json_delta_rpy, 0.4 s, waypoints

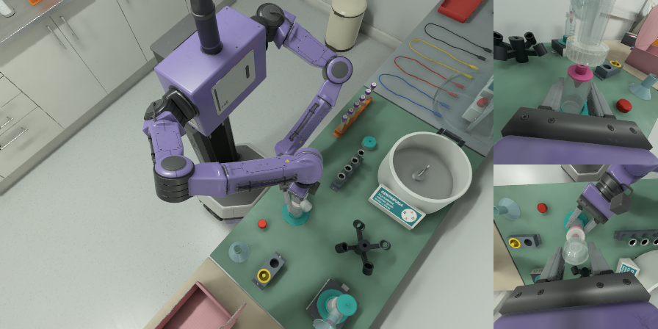R 501 -124 224, 1 0 -100, -12 99 0, 45. L 500 -124 71, 74 -63 -25, -65 -76 0, 45. Base. Camera 645 -454 1202, -32 28 -91, 76 65 -7

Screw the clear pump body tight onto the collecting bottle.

{"right": {"position": {"x": -1.3, "y": 1.8, "z": -26.3}, "rotation": {"roll": 0.5, "pitch": 0.1, "yaw": 0.0}, "grip": 0.43}, "left": {"position": {"x": 0.2, "y": -0.4, "z": 0.0}, "grip": 0.44}}
